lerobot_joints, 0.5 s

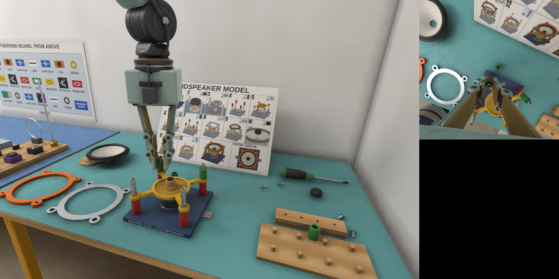R joints 26 28 121 0 30 -41, 595 -273 96, 0 0 -100, 26 -97 0, 19. Torso joints 19. Camera 95 -565 375, 89 27 -36, 30 -95 2
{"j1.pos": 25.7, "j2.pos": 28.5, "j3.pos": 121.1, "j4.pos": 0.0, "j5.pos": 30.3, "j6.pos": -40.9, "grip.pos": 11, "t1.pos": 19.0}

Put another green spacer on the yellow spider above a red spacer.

{"j1.pos": 25.7, "j2.pos": 28.5, "j3.pos": 121.1, "j4.pos": 0.0, "j5.pos": 30.3, "j6.pos": -40.9, "grip.pos": 18, "t1.pos": 19.0}
